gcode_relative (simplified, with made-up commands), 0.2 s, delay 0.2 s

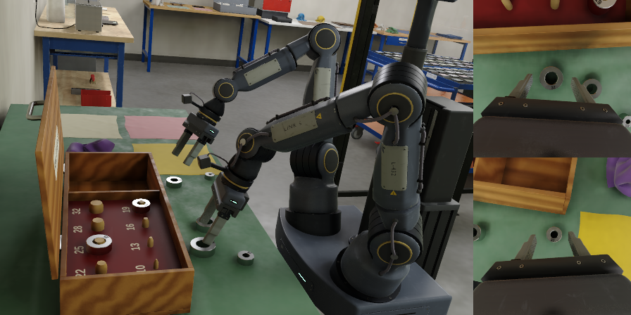R 422 -308 91, 50 14 -85, 25 -97 -1, 65. L 431 39 59, 38 -5 -92, -14 -99 0, 79. Base. Camera 715 956 616, -32 -88 -37, -95 29 12

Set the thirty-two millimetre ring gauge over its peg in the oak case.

T2 G91 G1 X1.7 Y0.8 Z-12.4
